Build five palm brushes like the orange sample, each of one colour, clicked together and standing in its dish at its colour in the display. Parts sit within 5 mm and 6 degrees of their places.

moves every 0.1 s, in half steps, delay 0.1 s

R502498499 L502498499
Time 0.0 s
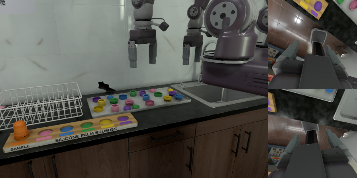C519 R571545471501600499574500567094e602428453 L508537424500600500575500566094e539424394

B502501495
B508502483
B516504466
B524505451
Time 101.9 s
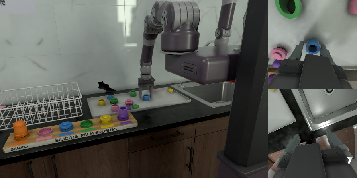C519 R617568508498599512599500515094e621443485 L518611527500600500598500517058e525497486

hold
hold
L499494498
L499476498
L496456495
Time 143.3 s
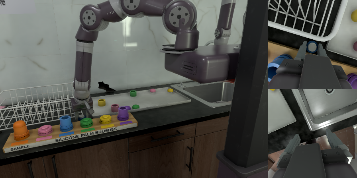C519 R617568508498599512599500515094e621443485 L432609458479589540588500547040e465492429

L514446480
L519438481
L528434482
L536436483
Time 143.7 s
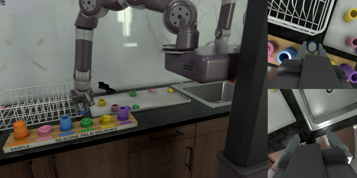C519 R617568508498599512599500514094e621443485 L435595454478589540588500547040e467476425

L532450489
L523466494
L514480497
L508490497
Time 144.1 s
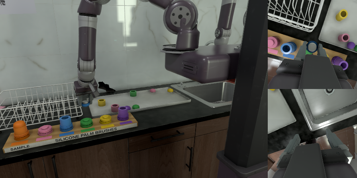C519 R617568508498599512599500515094e621443485 L440587452478589540588500547040e470469424

hold
hold
hold
R502494518497500499493 L511494519503508503500
R500488542496502499477 L522490543510516505500
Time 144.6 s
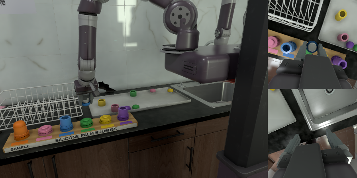C519 R617568508498599512599500515094e621443485 L440587452479589540588500547040e470468424

R499480570491502499500 L531486563515522507500
R498474590487502500485 L540482577520526508500
R498472596487502500500 L546480583522528507500
R497474592493502498500 L554478581523530505500
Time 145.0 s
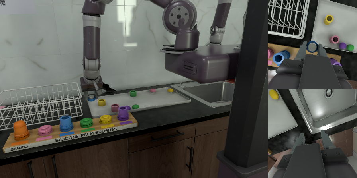C519 R616564523499600505599500513056e621443490 L446584465482583552594500533040e472468429

R494484580511500500500 L559476577523530505500
R493492570527500503500 L560476574525528504500
R494494568536500504500 L563476571524528502500
R494496568537500504500 L569474569523530500500
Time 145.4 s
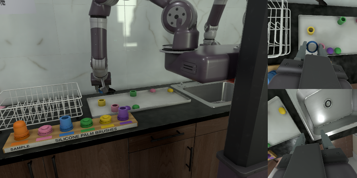C519 R614561544498599514599500513056e621447496 L460579485493571570600500509040e476470439

R494496568537500504500 L572474566525530500500
R494496568538500506500 L577474562525530498500
R493496564538500506500 L577472556524530496500
R494494561538500506500 L580472552524530496500
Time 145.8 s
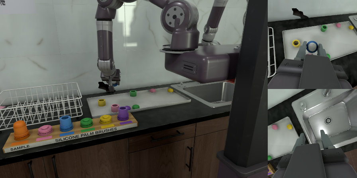C519 R612560557495593537599500513056e621449497 L474574498508560580599500490040e479471444

R493492560540500505500 L582472547524530496500
R494492555540500505500 L583472543523530494500
R495492553537500504500e496530518 L585474536523530492500
R494490549536500504500e497530520 L585474531522530490500
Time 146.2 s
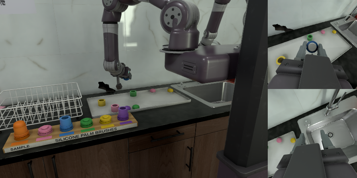C519 R610560571492579561599500512056e620454499 L491569509528545585595500468040e483474452

R484490538533498510500 L584474528521530488500
R471492527531492515500 L582472522519528489500
R455492516523488522500 L580472516519528489500
R444494505514484529500 L581474512521530486500
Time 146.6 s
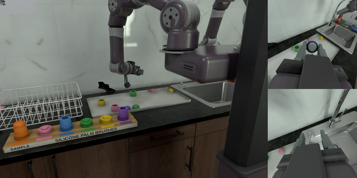C519 R606558581486562578599504515056e620461503 L509563515549529582586500449040e488478459

R439492496511480532500 L579474506518530485500
R437494488509480531500 L573474502518530485500
R438494486507480532500 L570476499517530483500
R440494481503478533500 L569476497515528482500
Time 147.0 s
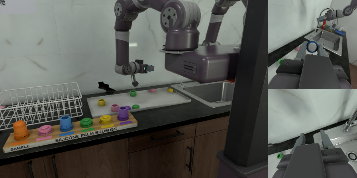C519 R594557582464550579593523528056e619466505 L526558517569513572572500431040e493483465

R442494474501478532500 L565476492515528482500
R444494469499478532500 L561478487515528482500
R448494465496478531500 L554478485513528483500
R449492463495476529500 L549478483510528481500
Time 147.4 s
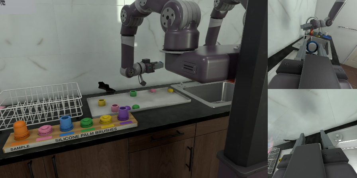C519 R580557577440537571578545542056e619472508 L542553516584493553553500415040e501490472

R452492460494476530500 L544480480510528480500
R454494455492476531500 L536482483509524482500
R458494453489476529500 L523488488505516490500
R461494450487476528500 L512494492502508495500
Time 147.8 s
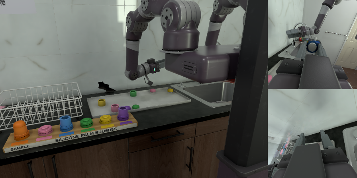C519 R571556570425527560562561550056e619475509 L550549513591479537537500407040e505494475

R464492447486476526500
R468492446486474526500 L501496497
R472494446485474524500
R475494447485474522500
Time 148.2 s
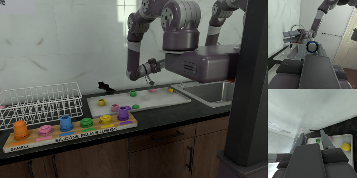C519 R563555560411517543539576552056e619480511 L552548512591477533534500406040e506495476

R479494446483474523500
R484494444482474521500
R487494445481474519500
R489494445481474517500
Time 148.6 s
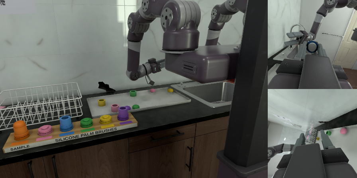C519 R558554549403506524517587546056e619485512 L552548512591477533534500406040e506495476

R493494445480474516500
R498494448480474516500
R501494449479474514500
R501496449479474512500
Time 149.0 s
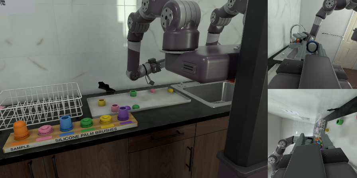C519 R557553538400496504498594533056e619490513 L552548512591477533534500406040e506495476

R504496450479474512500
R507496449479472512500
R512496449478472510500
R513496453477474508500
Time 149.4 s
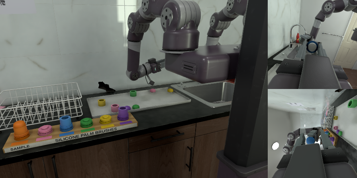C519 R558553527402487486484598515056e619495514 L552548512591477533534500406040e506495476

R514494457479474507500
R514496461482476504500
R509498471488484502500
R503496484494492502500
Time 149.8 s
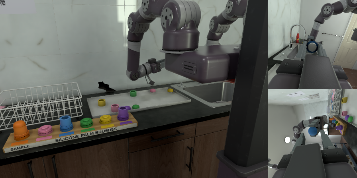C519 R561552517407479470479598496056e619499514 L552548512591477533534500406040e506495476

R500498494498496501500
hold
R501498497
hold
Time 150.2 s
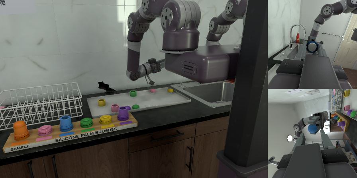C519 R561552516408477467478597492056e619499514 L552548512591477533534500406040e506495476

hold
hold
L499500496
hold
hold
L499498498
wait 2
R488496496500506500500
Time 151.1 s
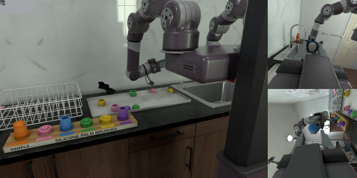C519 R561552516408477467478597492056e619499514 L551548512591477533534500406040e505495476

R475496494500510500500
R469494492500508500500
R471494491
R474492488500498500500
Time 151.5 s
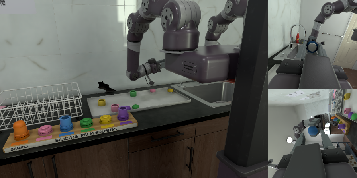C519 R557551515407477472478597493056e616498513 L551548512591477533534500406040e505495476

R476492487500494500500
R477492489500494500500
R481492490502494499500
R488494491
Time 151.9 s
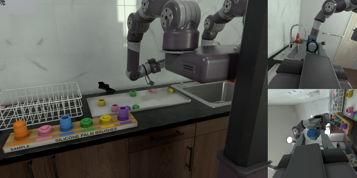C519 R551550513408477468479597492056e610497512 L551548512591477533534500406040e505495476

R494498496500498500500
R499498496
hold
hold
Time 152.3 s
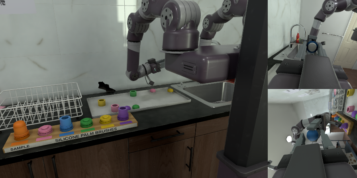C519 R549549512408477467479597492056e609496512 L551548512591477533534500406040e505495476

R501498497500500500471
hold
hold
hold
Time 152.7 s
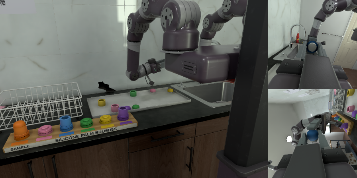C519 R549549512408477467479597492039e609496512 L551548512591477533534500406040e505495476

hold
hold
L501498497500500500516
hold
hold
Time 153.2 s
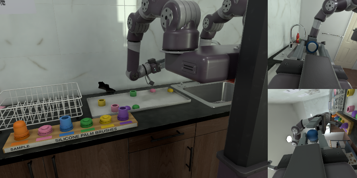C519 R549549512408477467479597492039e609496512 L551548512591477533534500406056e505495476

hold
L499500496
L484500491499500504500
L467500486498500507500
L458500483497500510500
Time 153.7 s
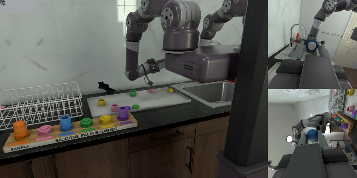C519 R549549512408477467479597492039e609496512 L548549511592480534534500406056e502494474

L453502481496500512500
L452502479496500512500
L454502482496498512500
L456502503496492512500
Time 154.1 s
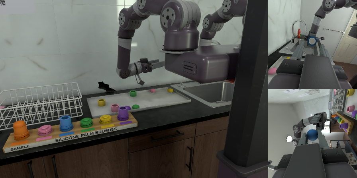C519 R549549512408477467479597492039e609496512 L538549507593488535535500406056e496491470

R500500500503502501500 L462500524496484512500
R496500514508510499500 L468500543494474513500
R491500529516518497500 L469502556494468513500
R488500538521524495500 L464502555493466511500
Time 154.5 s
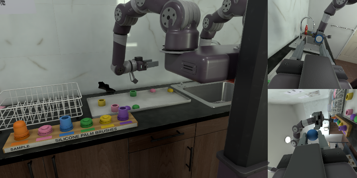C519 R548550515406480472479598500039e609495512 L529550516586499551551500414056e492486467

R487500541523528492500 L461500552491464512500
R489500542525528491500 L457500551491464512500
R492502543525526491500 L453502548491464510500
R495502546524526489500 L450502543489464510500
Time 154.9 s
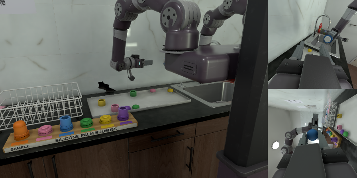C519 R545550524402488487486597519039e609491512 L520551526572508569569500428056e493482466

R498500547523528488500 L446500538489464510500
R502500548523526486500 L444500534490464508500
R504502547523526486500 L442502529487464507500
R507502549522526484500 L438502524487464507500
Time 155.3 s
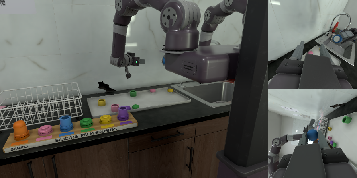C519 R545551535400499505501593538039e610487511 L508552535550519584586500449056e493477465

R508500548521526482500 L437502520487464507500
R513500548521524482500 L437500514487464507500
R517502547521524480500 L436502510487464505500
R521502548520524478500 L436502506486464503500
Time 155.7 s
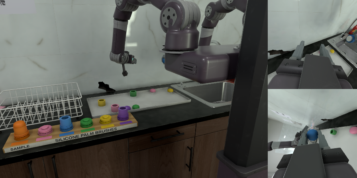C519 R547552546404509525521584550039e610482510 L493552539525529592596500473056e494472464

R525502546518524479500 L436500499486464503500
R527502546517524477500 L436500493486464503500
R528500543517524475500 L438500488485464501500
R534500541514522474500 L440502485485464499500
